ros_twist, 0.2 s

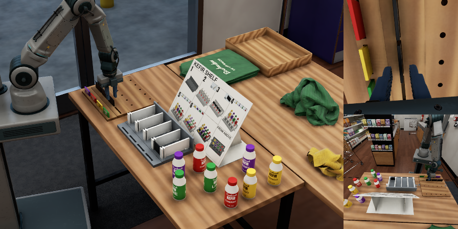R 426 122 47, 0 1 -100, 96 29 0, 26. Base. Camera 174 -2008 1438, 20 79 -58, 97 -25 0

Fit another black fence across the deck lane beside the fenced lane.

twist: {linear: {x: -0.012, y: 0.031, z: -0.075}, angular: {x: -0.01, y: 0.00, z: -0.01}}
gripper: {position: 0.026}
cmd_vel: {linear: {x: 0.000, y: 0.000}, angular: {z: 0.00}}
